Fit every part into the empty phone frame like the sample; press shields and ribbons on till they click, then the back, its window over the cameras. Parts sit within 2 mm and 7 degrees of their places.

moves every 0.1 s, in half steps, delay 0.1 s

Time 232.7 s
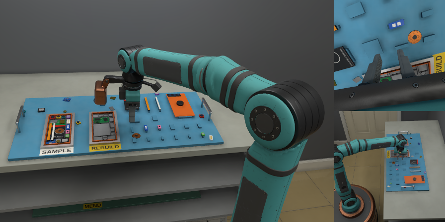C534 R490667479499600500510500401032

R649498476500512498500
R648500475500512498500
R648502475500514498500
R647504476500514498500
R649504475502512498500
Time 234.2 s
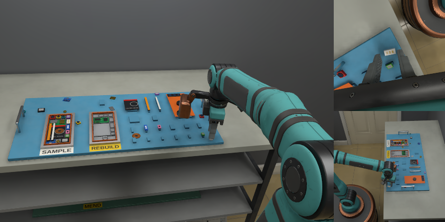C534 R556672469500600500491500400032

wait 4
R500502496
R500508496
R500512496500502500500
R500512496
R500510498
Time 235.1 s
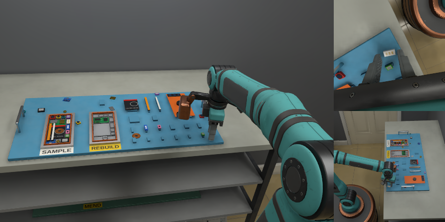C534 R556674469500600500490500400032

R500508498
R500506498
hold
hold
hold
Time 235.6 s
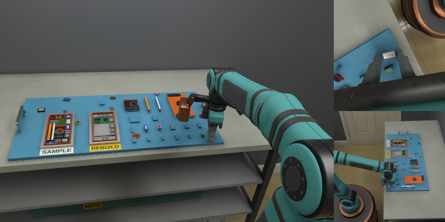C534 R556675468500600500490500400032

R500498498500500500489
hold
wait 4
R500480500
R496462500
R472456505500496500500
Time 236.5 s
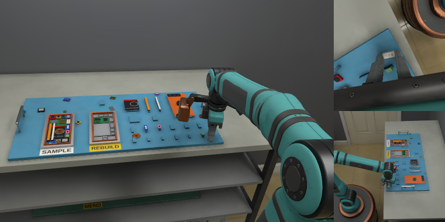C534 R556674469500600500490500400023

R443464510500494500500
R401474519500490500500
R374482524500488500500
R354486528500486500500
R347490528500486502500
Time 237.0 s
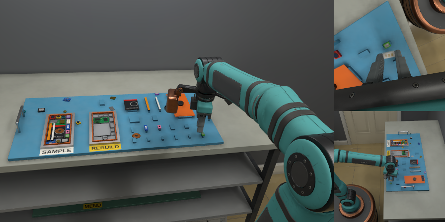C534 R539667472501600500496500400023

R345494529500486502500
R346496529500486502500
R346498528500486502500
R347500529500486502500
R346502528500486502500
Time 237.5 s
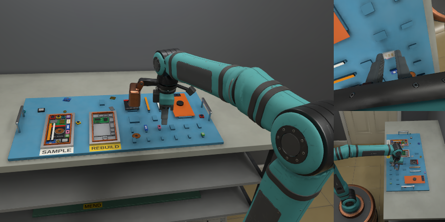C534 R506666479501600500506500400023

R347504529500486502500
R347508530500486502500
R352510529500486502500
R369516527500488502500
R396520520500490502500
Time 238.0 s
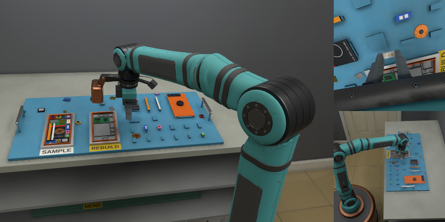C534 R474668485501600500517500401023

R437518511
R473512505
hold
hold
hold
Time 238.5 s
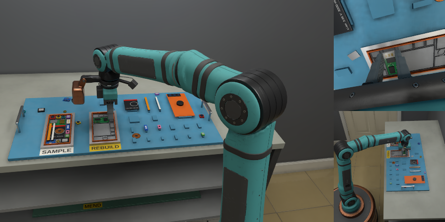C534 R463671487500600500520500402023

hold
hold
R502498498
hold
R504498499
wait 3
R501506496
R501514496
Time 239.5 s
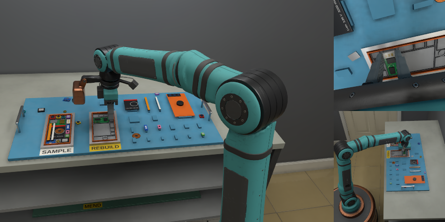C534 R464671487500600500520500402023

R503516496
R502512498
hold
hold
hold
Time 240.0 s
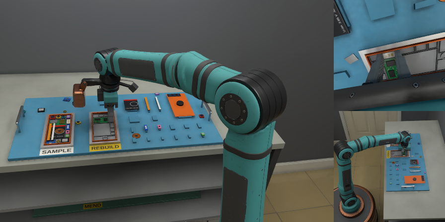C534 R463674487500600500520500402023

hold
R502498498502500500503
hold
hold
hold
hold
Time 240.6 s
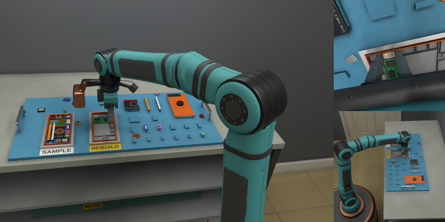C534 R464674487500600500520500402026

hold
R502482498
R504468501
R520458520
R540464545500498500495
R566472579
R583480603500496500500
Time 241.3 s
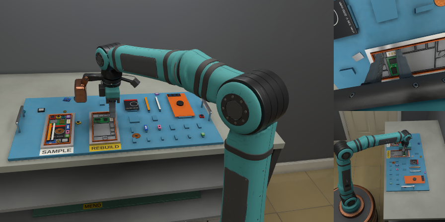C534 R467669491500600500520500402021

R596488616
R599492621500496500500
R600498620
R600500621
R601506622502498499500
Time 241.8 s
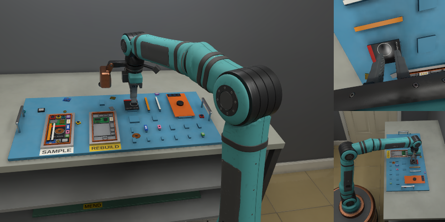C534 R487667516499600499523500403021

R600510618502496499500
R586518604
R569522582
R541516549
R521508522
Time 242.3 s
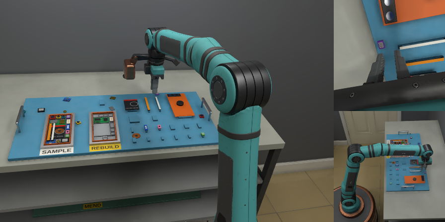C534 R505671539499600500524500403021

hold
hold
hold
hold
hold
R500508498500498500500
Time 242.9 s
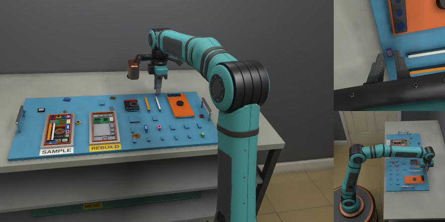C534 R506671540500600500524500403021

R500516498
R500520498
R502516499
hold
hold
